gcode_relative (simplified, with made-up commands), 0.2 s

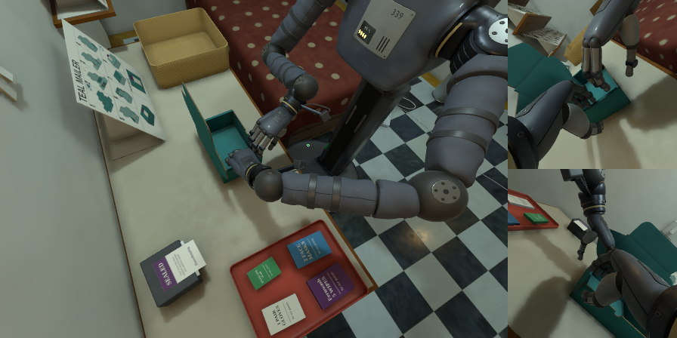R 455 20 899, 37 7 -93, 91 19 37, 44, tips 15 18 124, 21 76 125, 4 76 125, -13 77 121, -27 78 110. L 539 40 881, 1 -22 -98, 7 97 -22, 43, tips 15 -17 124, 20 -76 125, 4 -73 123, -13 -77 122, -28 -79 109. Camera 714 338 1513, -27 -39 -88, -85 52 3

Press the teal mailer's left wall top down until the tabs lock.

T1 G91 G1 X0.2 Y0.6 Z-0.2
T2 G91 G1 X0.0 Y-0.1 Z0.0 A0.0 B0.0 C0.0 S46.7
